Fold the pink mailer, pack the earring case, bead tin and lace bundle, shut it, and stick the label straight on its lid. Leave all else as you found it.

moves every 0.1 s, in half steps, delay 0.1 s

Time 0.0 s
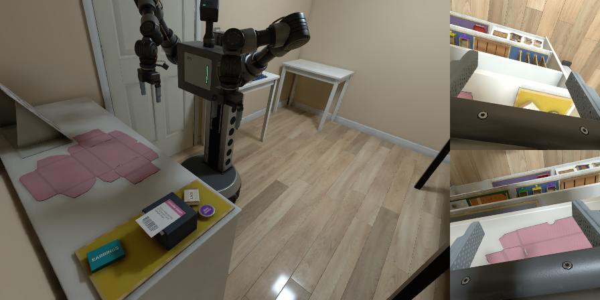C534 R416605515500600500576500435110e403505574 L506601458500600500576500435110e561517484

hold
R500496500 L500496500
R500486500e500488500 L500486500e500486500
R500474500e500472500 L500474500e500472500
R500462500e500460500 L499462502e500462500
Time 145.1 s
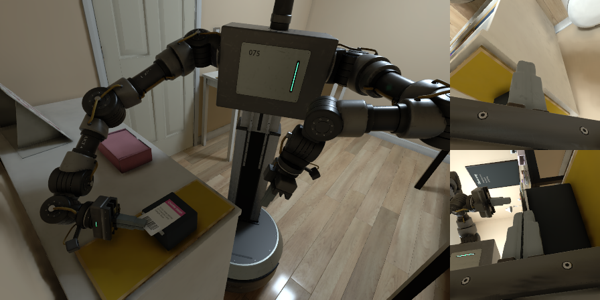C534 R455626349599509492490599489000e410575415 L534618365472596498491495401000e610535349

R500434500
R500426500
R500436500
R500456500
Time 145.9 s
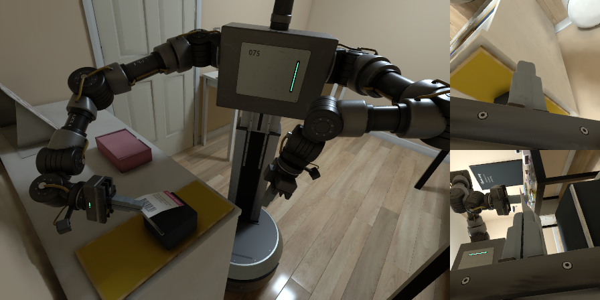C534 R455609349599510492489599489000e401563419 L535618365472596498491495401000e610535349

B500500496
B500500490
B500500482
B500500475
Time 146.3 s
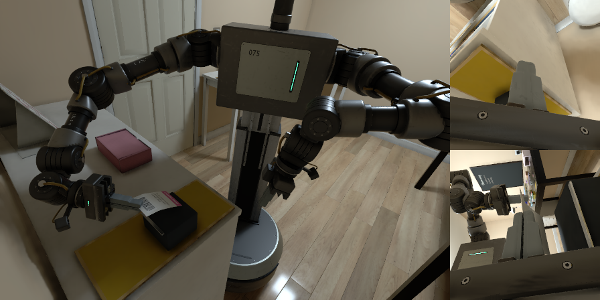C534 R453609350599510491489599489000e401563421 L533618365472596498489495401000e608535348

R496500502 B500500467
R498500503 L499500502 B500500460
R498500503 B500500454
B500500449
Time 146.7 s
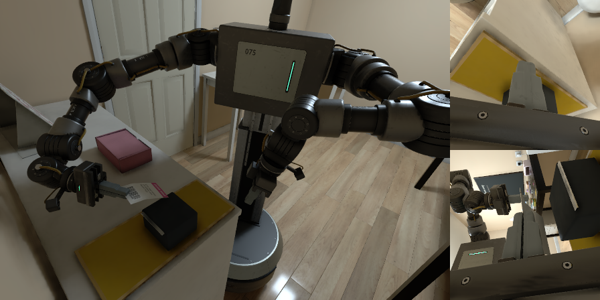C534 R440609361598510480488599490000e397563435 L521618367472596501479495402000e596535342

B500500443
L499500502 B500500438
B500500432
R499500502 B500500428
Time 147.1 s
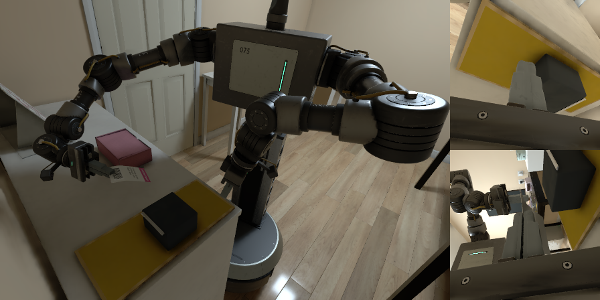C534 R420609384592510461486599493000e392563468 L501618374472596507460495409000e566535335

L499498502 B500500424
B500500421
B500500418
L500500500 B500500417
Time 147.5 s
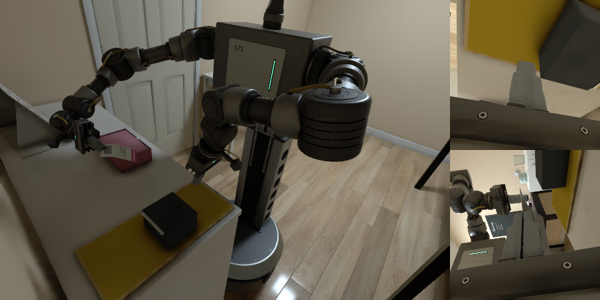C534 R404610411582510444485599496000e393563494 L481618385474596512442495419000e542535333

R502498501 B500500415
B500500414
B500500415
R502500501 B500500415
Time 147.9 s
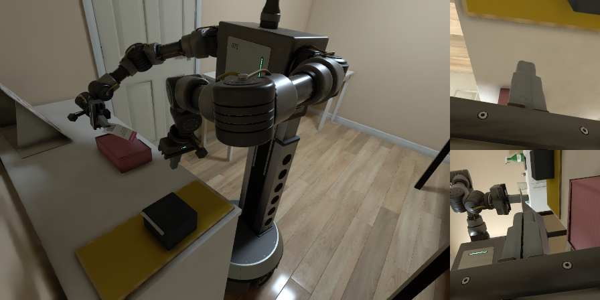C534 R393609449565510425485599499000e403563532 L461618404478596518424495436000e507535338

B500500416
B500500419
B500500422
B500500424
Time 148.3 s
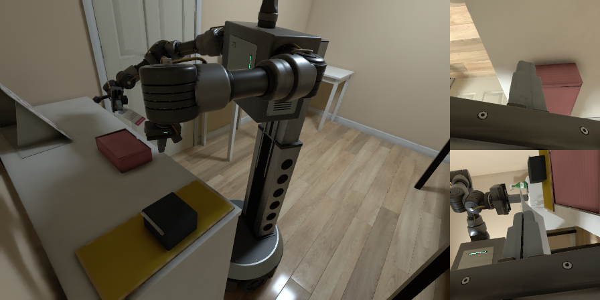C534 R392610492542510410485599504000e428563572 L445618430484596523409495459000e468535356

B500500428
B500500432
B500500437
R500498497 B500500442
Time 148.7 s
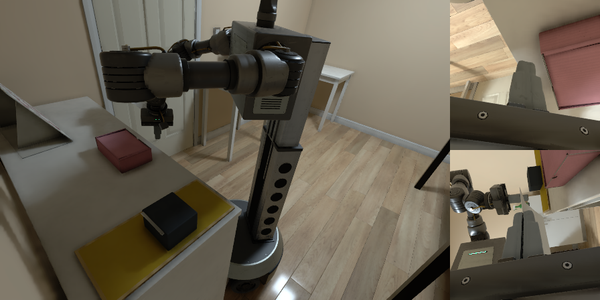C534 R398610519525510404486599506000e445563590 L439618449489596526403495477000e450535370

B500500448
R500500497 B500500454
R500500497 B500500461
L500500497 B500500467
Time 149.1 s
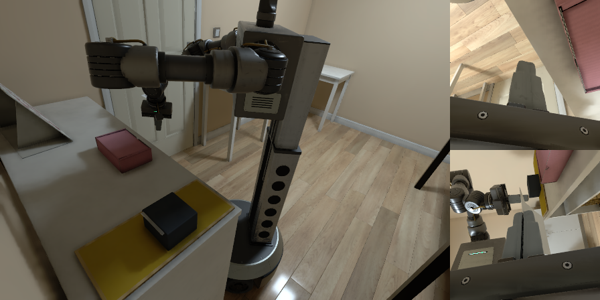C534 R407610541510510401487599508000e464563604 L437618465493596527401495491000e435535386

B500500474
B500500481
R500500497 L501500498 B500500489
L501500496
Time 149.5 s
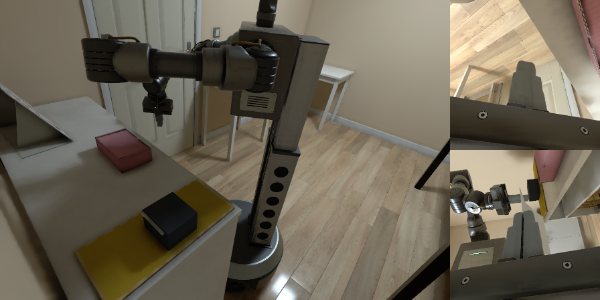C534 R412609550503510401488599509000e475563610 L436618472495596528400495499000e428535395

hold
hold
hold
hold
